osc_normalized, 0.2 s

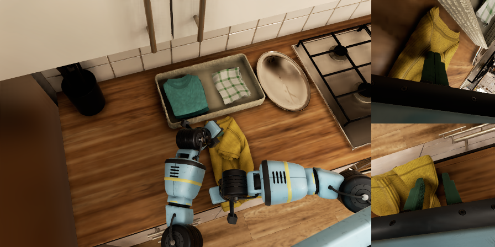R 494 126 936, 0 4 -100, 4 100 4, 32. L 732 52 930, 24 -65 -72, 25 -67 69, 0. Base. Camera 358 306 1944, 40 -13 -91, -29 -96 1

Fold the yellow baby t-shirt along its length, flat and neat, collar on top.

[-0.001, 0.000, -0.036, 0.003, 0.004, 0.000, 0.42, 0.000, 0.000, 0.000, 0.000, 0.000, 0.000, 0.91, 0.000, 0.000, 0.000]
